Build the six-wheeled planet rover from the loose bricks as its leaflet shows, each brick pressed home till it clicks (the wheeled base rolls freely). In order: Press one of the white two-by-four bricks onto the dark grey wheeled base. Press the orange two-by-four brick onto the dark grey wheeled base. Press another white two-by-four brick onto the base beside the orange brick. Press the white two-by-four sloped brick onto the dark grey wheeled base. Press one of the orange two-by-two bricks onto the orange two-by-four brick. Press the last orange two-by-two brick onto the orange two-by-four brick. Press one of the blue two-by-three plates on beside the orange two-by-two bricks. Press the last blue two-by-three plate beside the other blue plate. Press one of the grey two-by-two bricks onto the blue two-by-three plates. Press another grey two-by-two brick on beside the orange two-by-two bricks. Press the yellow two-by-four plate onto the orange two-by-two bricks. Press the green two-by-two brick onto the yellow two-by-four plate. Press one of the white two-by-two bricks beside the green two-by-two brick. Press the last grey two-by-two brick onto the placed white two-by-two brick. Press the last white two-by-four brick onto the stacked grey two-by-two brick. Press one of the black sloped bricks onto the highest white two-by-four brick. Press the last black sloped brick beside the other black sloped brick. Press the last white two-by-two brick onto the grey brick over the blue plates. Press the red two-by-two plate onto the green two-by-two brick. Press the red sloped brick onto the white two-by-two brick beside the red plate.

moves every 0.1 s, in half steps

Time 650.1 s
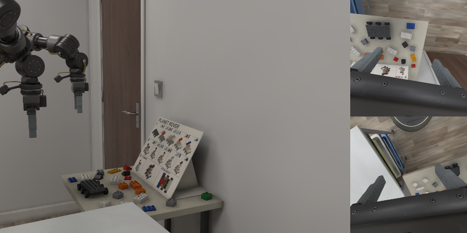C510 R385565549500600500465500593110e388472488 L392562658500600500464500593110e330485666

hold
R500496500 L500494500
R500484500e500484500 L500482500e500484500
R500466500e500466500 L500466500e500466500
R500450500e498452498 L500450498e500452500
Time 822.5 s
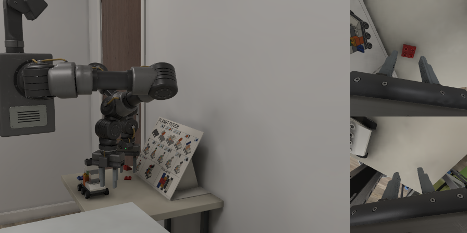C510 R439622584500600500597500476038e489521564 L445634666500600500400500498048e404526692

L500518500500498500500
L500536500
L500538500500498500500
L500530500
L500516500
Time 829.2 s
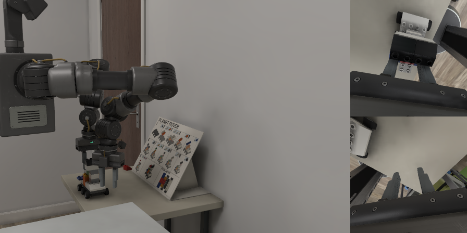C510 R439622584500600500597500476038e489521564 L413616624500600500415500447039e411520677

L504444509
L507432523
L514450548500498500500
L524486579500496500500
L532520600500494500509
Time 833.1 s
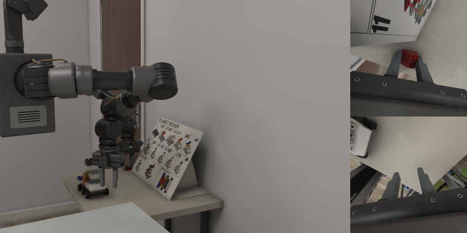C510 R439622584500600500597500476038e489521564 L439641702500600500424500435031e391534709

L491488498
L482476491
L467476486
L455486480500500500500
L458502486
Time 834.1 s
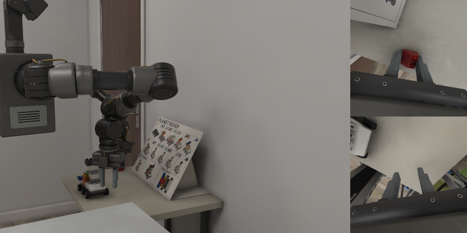C510 R440622584500600500597500476038e489521564 L430641698500600500424500435031e385533715

hold
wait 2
L500500500
L500500500500500500513
hold
hold
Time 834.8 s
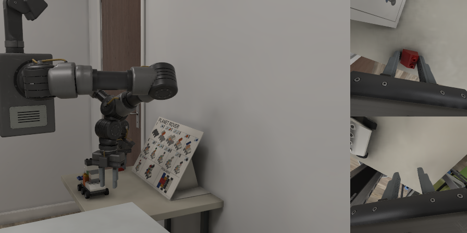C510 R439622584500600500597500476038e489521565 L430641698500600500424500435044e385533715

hold
L500496500e500494500
L500482500e500482502
L500466500500498500500e495472507
L500464500500490500500e495472507
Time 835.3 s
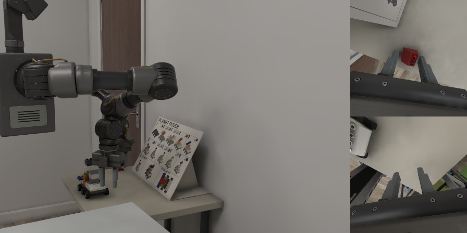C510 R439622584500600500597500476038e489521564 L430638698500600500425500434044e385530715

L500476500500482500500
L500488500500472500500
L500496500500464500504
L500498500500460500500
L500498500500460500500
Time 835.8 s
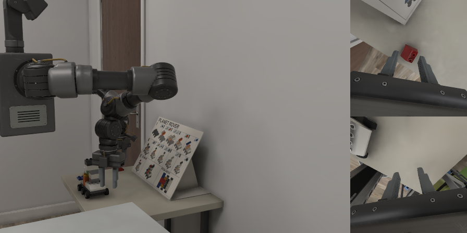C510 R439622584500600500597500476038e489521564 L430635698500600500443500418046e384529717

L498498500500462500500
L500498500500462500500
L500498500500460500500
L500498498500460500500
L498496500500462500500
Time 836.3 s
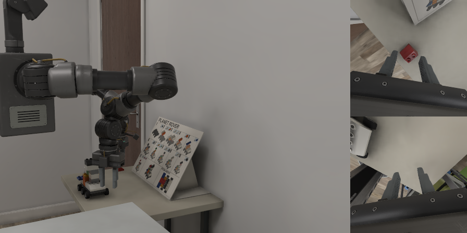C510 R439622584500600500597500476038e489521564 L430634698500600500474500404048e383531718

L500496500500462500500
L500498500500462500500
L500498500500462500500
L500498500500460500500
L500498500500460500500
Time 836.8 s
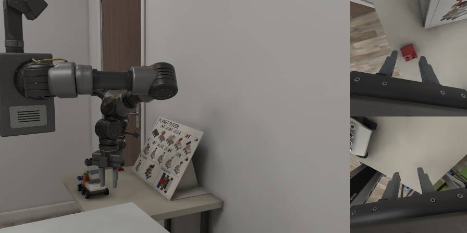C510 R439622584500600500597500476038e489521564 L430634698500600500507500400048e381533718

L500498500500460500500
L500500500500462500500
L500500500500462500500
L498502500500462502500
L500502500500462500500
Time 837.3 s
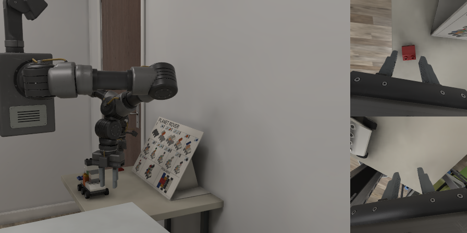C510 R439622584500600500597500476038e489521564 L430634698500600500540500408048e380536719

L500502500500460500500
L498502500500462500500
L500502500500466500500
L500502498500478500500
hold
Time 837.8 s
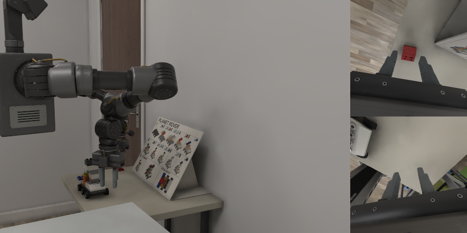C510 R439622584500600500597500476038e489521564 L430634698500600500565500424048e380538719

L500500500
hold
hold
L500516498
L500530498
L500534498
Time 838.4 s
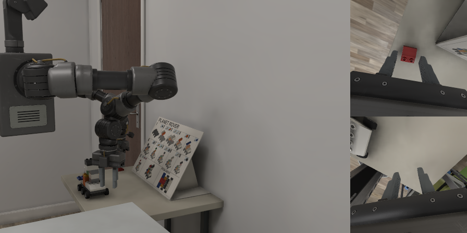C510 R439622584500600500597500476038e489521564 L430636698500600500565500424048e380540718

L500526500
L500514500
hold
hold
L500500500500500500472
L500500500
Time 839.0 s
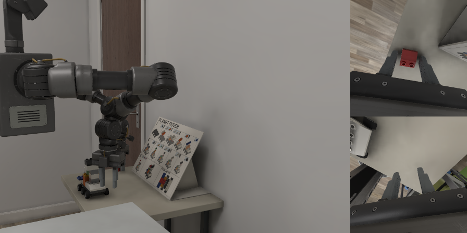C510 R439622584500600500597500476038e489521564 L430641698500600500565500424048e380543717

hold
hold
hold
hold
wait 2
L495486485500490500500
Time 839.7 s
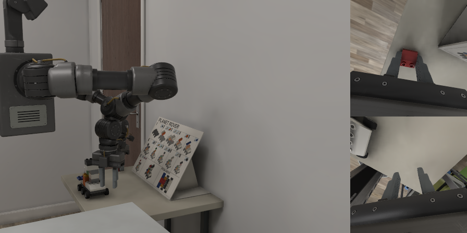C510 R439622584500600500597500476038e489521564 L430641698500600500565500424031e380543717

L489472467500478500500e501484504
L484462450500468500500
L482462442500464500500
L481464436500460500500e511482496
L481466436500458500500e519470492
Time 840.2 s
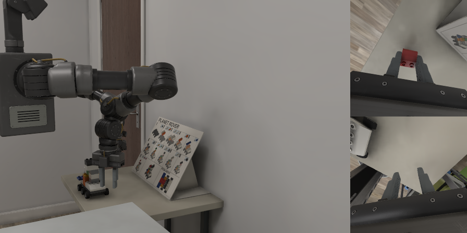C510 R439622584500600500597500476038e489521564 L426633686501600500583499444031e381539718

L481466436500458502500e526464487
L481466435498458502500e525468485
L481466435498460502500e529466480
L479468435500460500500e530462478
L479468437500460500500e533458473
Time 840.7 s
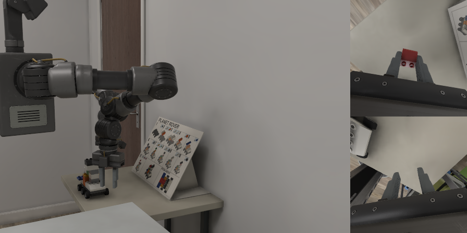C510 R439622584500600500597500476038e489521564 L421624670501600500597499476031e387530713

L479470435498458500500e534464469
L480470433498458502500e536468464
Re500500500 L480472433500458502500e537466460
L480472433500458500500e538470458
L480472433500458500500e534476458
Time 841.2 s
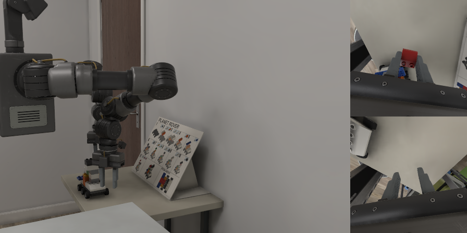C510 R439622584500600500597500476038e489522564 L416617654500600500599500512031e396522704

L480474433498458500500e535468450
L478478433498460500500e536468444
L478482431500460500500
L478488431500460502500
L484496440500470502500
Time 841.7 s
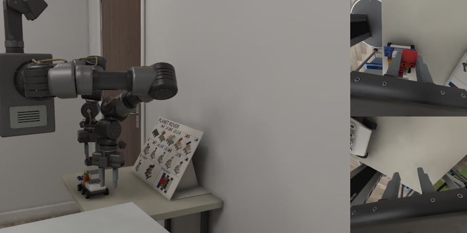C510 R439622584500600500597500476038e489521564 L411612637500600500589499546031e405516690

L487508456500482500500
L493508475
L496504493498496500500
hold
hold
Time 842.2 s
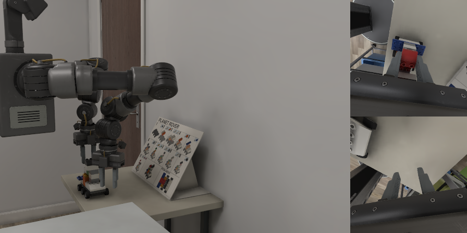C510 R439622584500600500597500476038e489521564 L409613631500600500585500553031e407518686

hold
L500508498
L501516496
L501514496
L502508498
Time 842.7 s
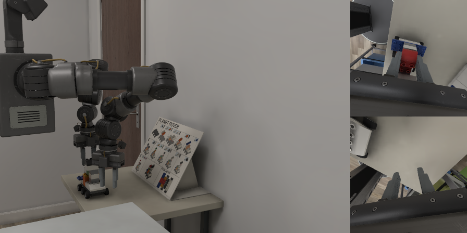C510 R439622584500600500597500476038e489521564 L409615630500600500585500553031e408520685

L500508498
L500512498
L500516500
L498520500
L498518502500500502500
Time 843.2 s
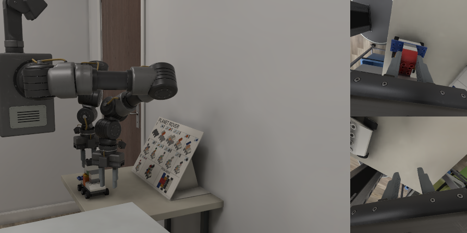C510 R439622584500600500597500476038e489521564 L409617630500600500585500553031e408522685

hold
hold
L498508502
L498502502500500500510
L498500502500500500508
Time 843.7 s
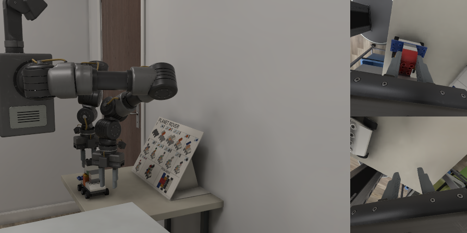C510 R439622584500600500597500476038e489522564 L409617630500600500585500553031e408522685

hold
hold
L500496500
L500480500
L499466506
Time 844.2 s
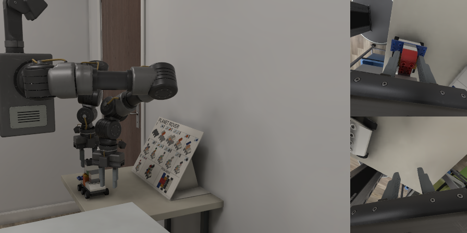C510 R439622584500600500597500476038e489521564 L409616630500600500585500553039e408521685

L493468536
L487484568e466478562
L484506591e453490581
L485524595e447512582
L487536586e449526571
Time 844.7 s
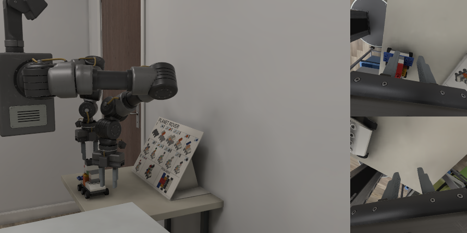C510 R439622584500600500597500476038e489521564 L407613646500600500585500553039e399517700

L488542572
L493540548
L495532527
L498520511
hold
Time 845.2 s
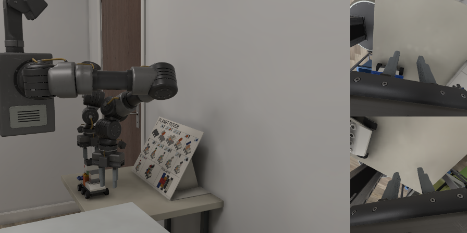C510 R439622584500600500597500476038e489521564 L405622657500600500585500553039e392524709

hold
hold
hold
hold
hold
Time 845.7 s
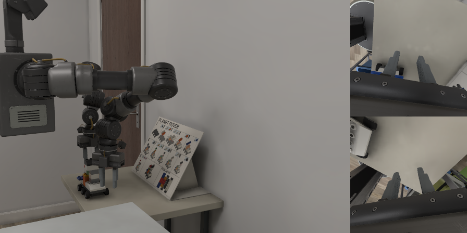C510 R439622584500600500597500476038e489521564 L405622657500600500585500553039e392524709

hold
hold
hold
hold
hold
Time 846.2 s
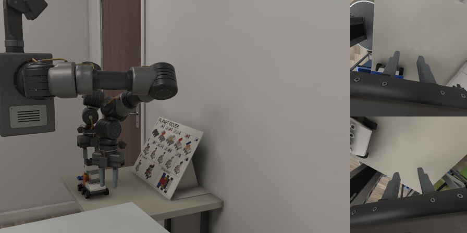C510 R439622584500600500597500476038e489521564 L405622657500600500585500553039e392524709

done
